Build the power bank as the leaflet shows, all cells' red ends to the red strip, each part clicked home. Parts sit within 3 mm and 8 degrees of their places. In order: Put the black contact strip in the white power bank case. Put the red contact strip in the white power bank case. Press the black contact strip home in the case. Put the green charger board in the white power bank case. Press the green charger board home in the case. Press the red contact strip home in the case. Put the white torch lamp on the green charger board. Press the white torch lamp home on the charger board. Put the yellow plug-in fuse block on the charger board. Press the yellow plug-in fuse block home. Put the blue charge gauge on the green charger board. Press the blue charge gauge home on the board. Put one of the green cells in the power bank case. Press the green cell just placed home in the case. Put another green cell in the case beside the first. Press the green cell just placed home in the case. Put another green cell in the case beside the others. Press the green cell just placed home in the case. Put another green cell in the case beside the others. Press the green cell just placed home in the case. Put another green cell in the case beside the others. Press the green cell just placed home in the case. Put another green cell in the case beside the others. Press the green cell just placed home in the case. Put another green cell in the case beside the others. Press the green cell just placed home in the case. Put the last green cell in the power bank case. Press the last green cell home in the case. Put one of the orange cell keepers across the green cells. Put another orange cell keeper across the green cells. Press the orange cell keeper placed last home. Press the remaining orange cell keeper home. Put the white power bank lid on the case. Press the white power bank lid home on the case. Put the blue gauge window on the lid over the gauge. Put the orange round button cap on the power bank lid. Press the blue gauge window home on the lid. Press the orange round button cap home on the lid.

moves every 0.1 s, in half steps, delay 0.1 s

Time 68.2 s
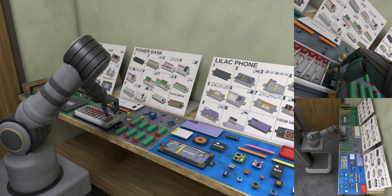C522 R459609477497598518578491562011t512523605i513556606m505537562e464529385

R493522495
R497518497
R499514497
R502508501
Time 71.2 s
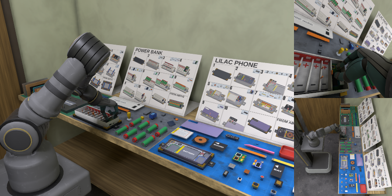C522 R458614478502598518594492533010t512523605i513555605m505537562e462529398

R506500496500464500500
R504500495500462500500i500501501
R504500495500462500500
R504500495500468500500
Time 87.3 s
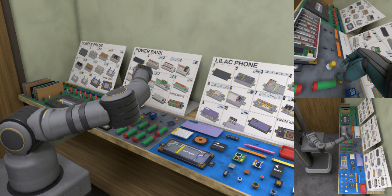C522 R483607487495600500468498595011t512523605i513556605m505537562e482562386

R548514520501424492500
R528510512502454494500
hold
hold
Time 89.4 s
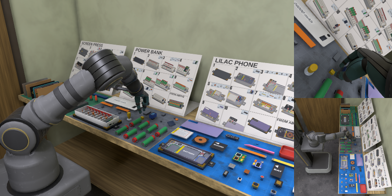C522 R492611491500600500560500580007t513526604i513553605m505537563e472539394

hold
hold
hold
R500502500500498500500
R497508501500496500500
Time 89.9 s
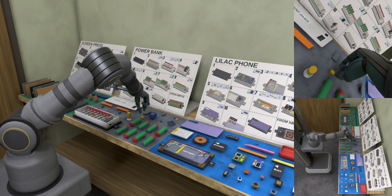C522 R492611491500600500562500578007t513525604i513553605m505537563e471538395

R497524501
R498538499
R500542500
R500536500
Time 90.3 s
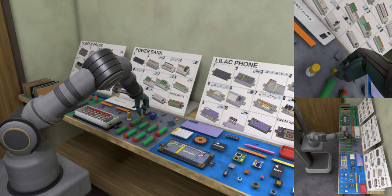C522 R491615491500600500561500579007t513525604i513553605m505537563e471539396

R500522500
hold
hold
hold
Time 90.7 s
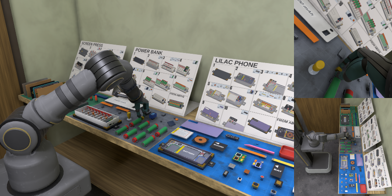C522 R491619491500600500561500579007t513526604i513553605m505537563e472540397

Rt500503500i500498500
Rt500505500i500496500
Ri500496500
Rt500505500i500496500
Rt500504500i501495500
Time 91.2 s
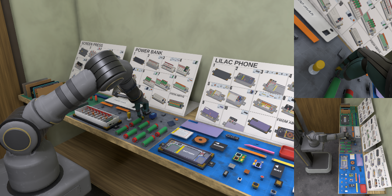C522 R491619491500600500561500579002t513529605i513550605m505537563e472540397

Rt500503499i500497499m500500499
Ri500496498m500500497
R500494500t500503498
R500484500t500506499i501495499m500500497e501500494
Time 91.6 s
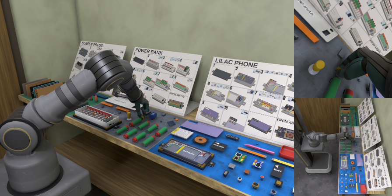C522 R491619491500600500561500579001t513530605i513549605m505537561e472540397

R500470500m500500497
R503460499
R502452501
R501452498
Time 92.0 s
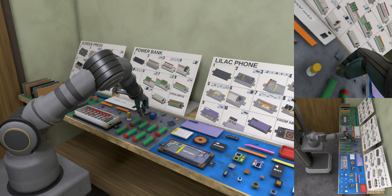C522 R491614491500600500561500579000t513531605i513549606m505537558e471539396

R500464500
hold
hold
hold
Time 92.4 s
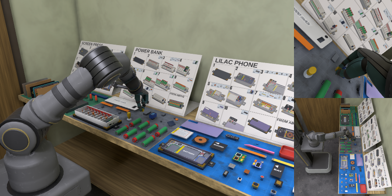C522 R491609491500600500561500579000t513531605i513549606m505537558e470537394

hold
R467490490508500492500e482474486
R432484480517500485500e459446474
R390482467529498478500e439428463
R366490456534498475500e443438465
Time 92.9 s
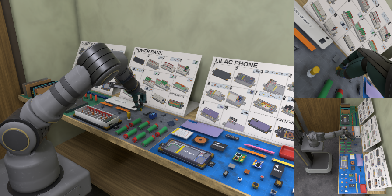C522 R487608490503600504561495579000t513531605i513549606m505537558e468533393

R358500455537498474500e463462474
R367506459536498476500
R399520472529498482500
R433532483520498489500
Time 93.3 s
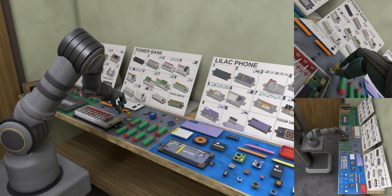C522 R466607483519595523558470576000t513531605i513549606m505537558e460525388

R466538492t501505498
R487536499
R497530501
R501524503
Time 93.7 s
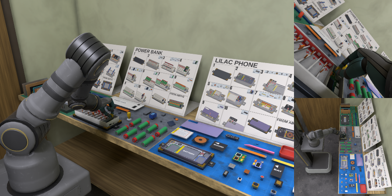C522 R457612481523592532555461574000t513531605i513549606m505537558e464529393

hold
hold
hold
R502500501
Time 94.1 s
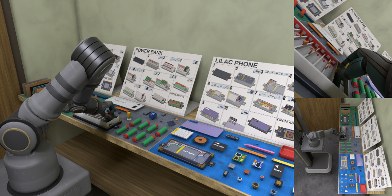C522 R457615482523592532555461574000t513531605i513549606m505537558e465531395

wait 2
Rt501502499i500497499
Rt499500500i500499500
Rt500499500i500501500
Rt500499500i500502500
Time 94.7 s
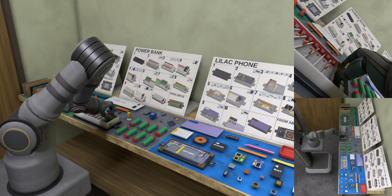C522 R457615482523592532555461574001t513529605i513550606m505537558e465531395

Rt500498500i500503500
Rt500497500i500503500
Rt500494500i499505500m500500502
Ri499505500
